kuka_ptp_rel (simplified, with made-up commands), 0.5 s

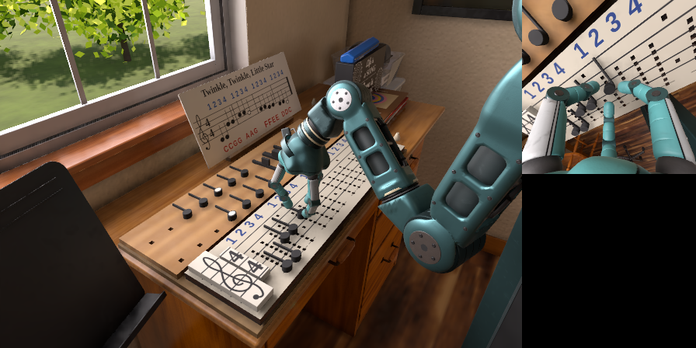R joints 65 6 126 28 -99 147, 271 -287 62, 2 -1 -100, -94 34 -2, 34, tips 0 -26 153, 21 12 152, -22 13 153. Torso joints 635. Base. Camera 432 315 528, -11 -84 -53, -99 15 -3

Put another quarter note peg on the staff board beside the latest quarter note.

PTP_REL {A1 -11.21, A2 9.53, A3 -8.65, A4 -7.96, A5 2.94, A6 9.28}
GRIP(33.5)
